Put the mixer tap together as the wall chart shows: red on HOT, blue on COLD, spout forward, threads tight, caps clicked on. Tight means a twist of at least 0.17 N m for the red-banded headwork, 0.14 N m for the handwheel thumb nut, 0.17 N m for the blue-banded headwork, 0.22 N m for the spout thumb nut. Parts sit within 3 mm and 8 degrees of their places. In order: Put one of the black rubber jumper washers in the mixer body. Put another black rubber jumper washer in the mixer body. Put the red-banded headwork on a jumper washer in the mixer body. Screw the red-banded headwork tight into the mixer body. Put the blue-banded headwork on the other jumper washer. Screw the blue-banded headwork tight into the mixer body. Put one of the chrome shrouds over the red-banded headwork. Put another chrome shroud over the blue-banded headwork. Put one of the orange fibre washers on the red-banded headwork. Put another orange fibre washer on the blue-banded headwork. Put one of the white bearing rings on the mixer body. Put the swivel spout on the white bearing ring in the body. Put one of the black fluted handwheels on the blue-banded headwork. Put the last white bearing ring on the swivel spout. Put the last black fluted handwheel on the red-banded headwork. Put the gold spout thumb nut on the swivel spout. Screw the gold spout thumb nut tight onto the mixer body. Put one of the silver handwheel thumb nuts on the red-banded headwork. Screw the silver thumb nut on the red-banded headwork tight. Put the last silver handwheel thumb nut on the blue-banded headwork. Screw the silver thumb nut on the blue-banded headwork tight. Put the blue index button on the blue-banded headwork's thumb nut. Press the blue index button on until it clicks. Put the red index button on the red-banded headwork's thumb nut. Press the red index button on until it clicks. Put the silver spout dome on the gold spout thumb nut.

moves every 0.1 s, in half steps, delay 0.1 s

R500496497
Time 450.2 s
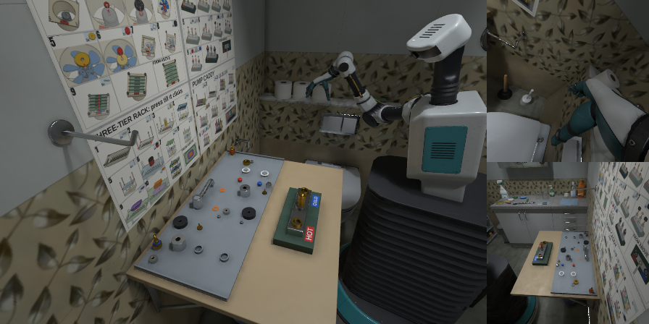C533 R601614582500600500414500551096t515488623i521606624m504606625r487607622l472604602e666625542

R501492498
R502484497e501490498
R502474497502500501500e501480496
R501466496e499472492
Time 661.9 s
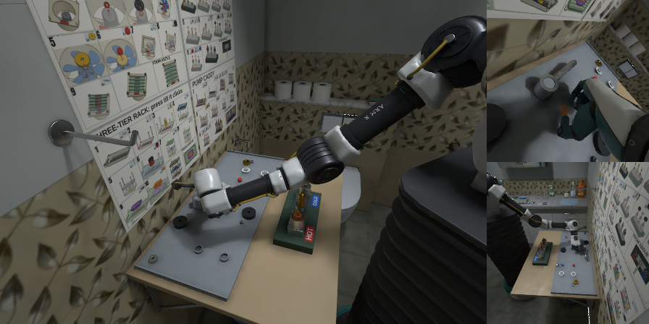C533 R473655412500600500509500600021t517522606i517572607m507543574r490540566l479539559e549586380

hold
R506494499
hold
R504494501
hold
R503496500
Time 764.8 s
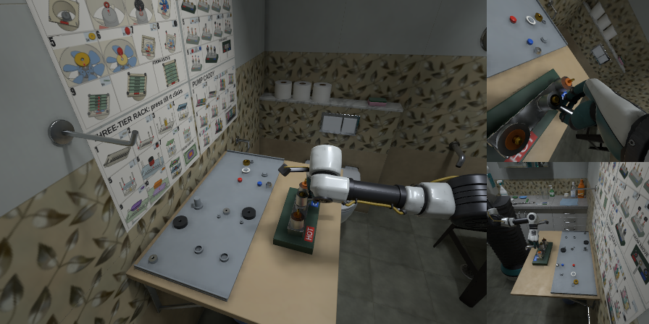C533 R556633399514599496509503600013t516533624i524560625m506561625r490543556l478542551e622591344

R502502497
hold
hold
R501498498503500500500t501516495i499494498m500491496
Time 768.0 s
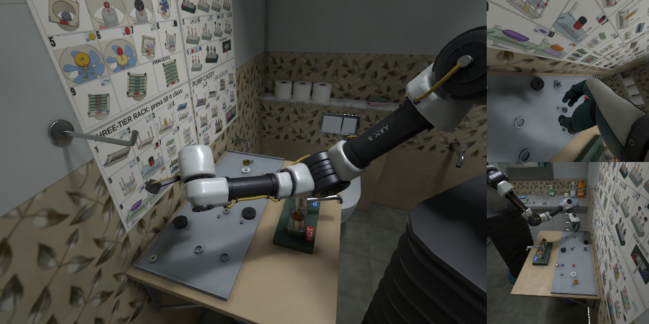C533 R468619382513599506459500591027t515526625i524568625m506568625r490540566l479539560e552589369

hold
hold
hold
hold
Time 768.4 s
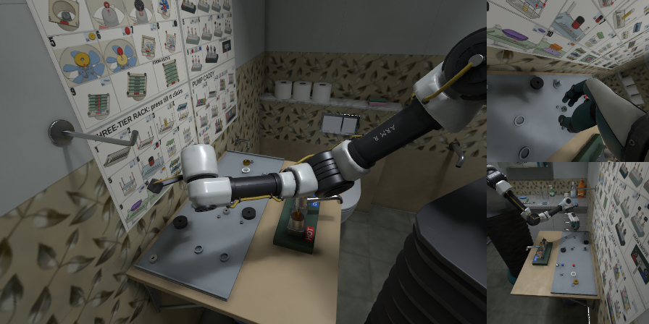C533 R470619381513599506459500591027t515526625i524568625m506568625r490540566l479539560e551589369

hold
hold
hold
hold
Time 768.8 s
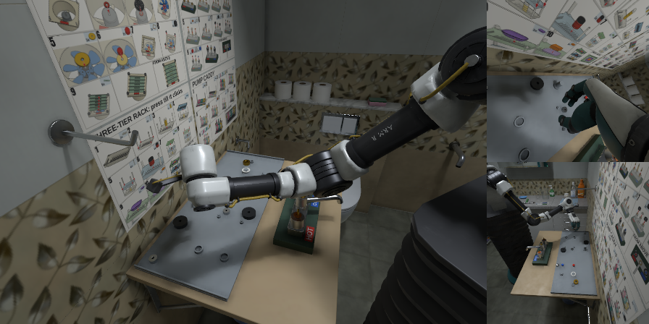C533 R469619382513599506459500591027t515526625i524568625m506568625r490540566l479539560e551589369

R494504505499500502500t500495500i500504500m501504501
R483512513498500506500t500484500i500516500m501516501
R466524523496500512500t500483500i500517500m500517500
R452538532493500517500
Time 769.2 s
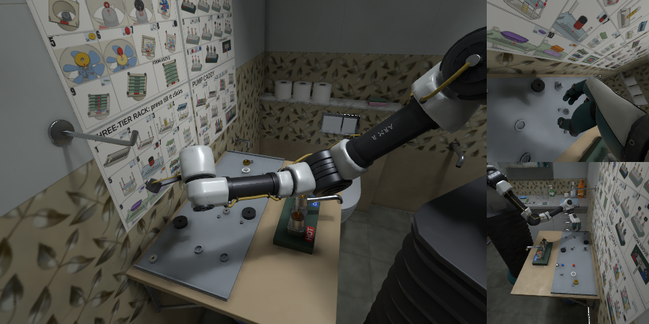C533 R467621383510599505459500591044t515517625i524577626m507577626r490540566l479539560e551588370

R436556540489498522500
R428566544488498526500
R435566542491498523500
R449558532493500520500
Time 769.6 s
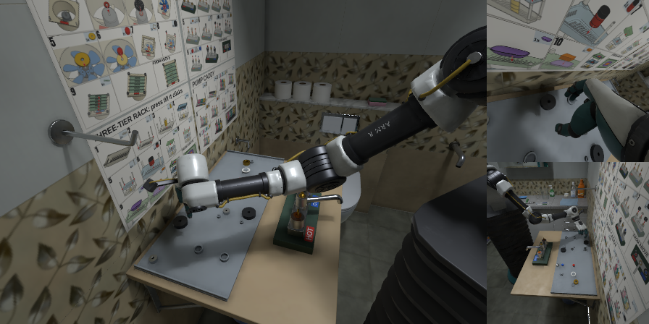C533 R452634392495600497458501591062t515509625i524585625m506585625r490540566l479539560e548586370

R472548519495500514500
R488536506
R497524500
R501516498500500503500
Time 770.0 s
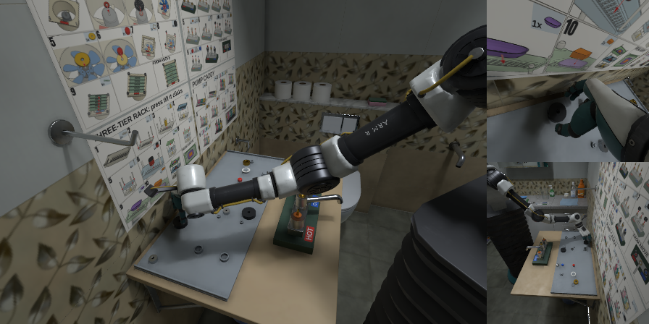C533 R446645396489599494457501590062t515508625i524585625m506585625r490540566l479539560e542584366

R503510500
R503506500
hold
hold
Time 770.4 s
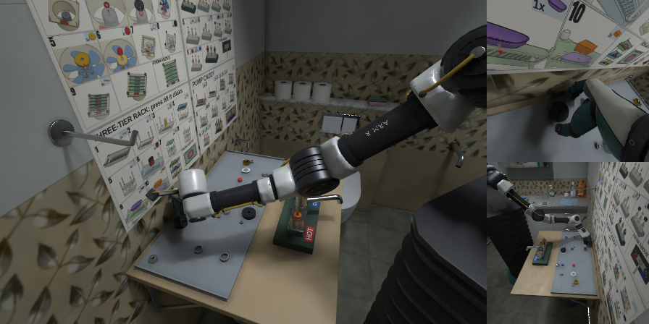C533 R446648396488599494457500590062t515508625i524585625m506585625r490540566l479539560e542583364

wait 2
R500498497
R496502495
R498504496
R501506498
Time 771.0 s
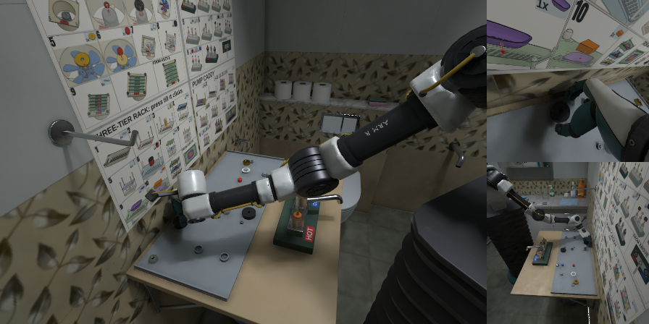C533 R445648396488599494457500590062t515508625i524585625m506585625r490540566l479539560e540583363

R501510498
R503516500
R503514500
R504508498
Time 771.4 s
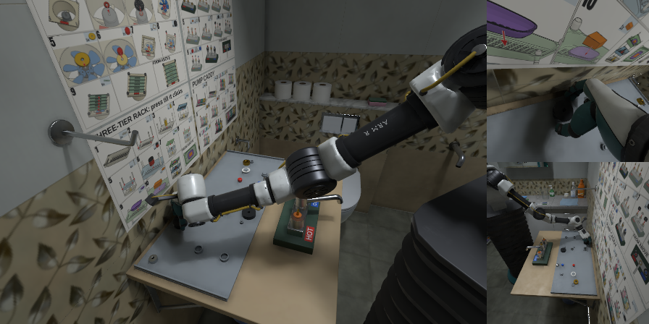C533 R445652395488599494457500590062t515508625i524585625m506585625r490540566l479539560e539582361

hold
hold
Rt500505500i500495500m500495501
Rm500495500
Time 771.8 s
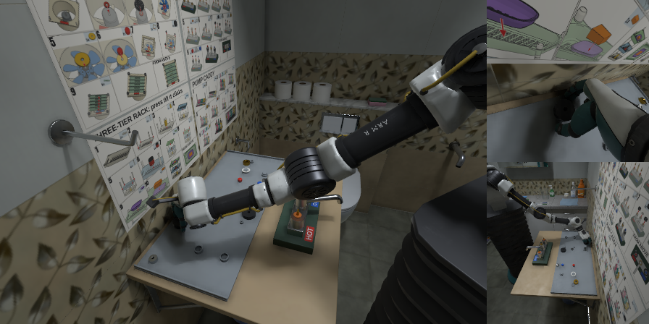C533 R445653395488599494457500590062t515509625i524585625m506586625r490540566l479539560e538581360

Ri500495500
Rt500504500i500495500m500495500
Ri500495500m500495500
Rt500504500i500495500
